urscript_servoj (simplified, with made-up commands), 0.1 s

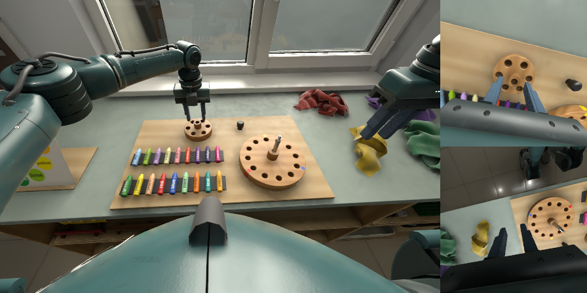R joints 117 79 -94 122 -73 106 -134, 335 -337 232, 0 0 -100, 0 100 0, 29. L joints 92 8 -100 52 98 -84 44, 590 59 86, 0 -1 -100, 0 -100 1, 43. Torso joints 281. Base. Head -3 49. Camera 107 -4 466, 66 -3 -75, -5 -100 0
right: servoj([2.0449, 1.3742, -1.6413, 2.1364, -1.2780, 1.8530, -2.3413])
right: rq_move(188)
left: servoj([1.6049, 0.1377, -1.7393, 0.9071, 1.7057, -1.4584, 0.7599])
left: rq_move(154)
set_torso([0.281])
set_base([0.000, 0.000, 0.0000])
set_head([-0.0507, 0.8496])

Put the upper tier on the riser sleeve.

left: servoj([1.5922, 0.1359, -1.7408, 0.9029, 1.6988, -1.4488, 0.7585])
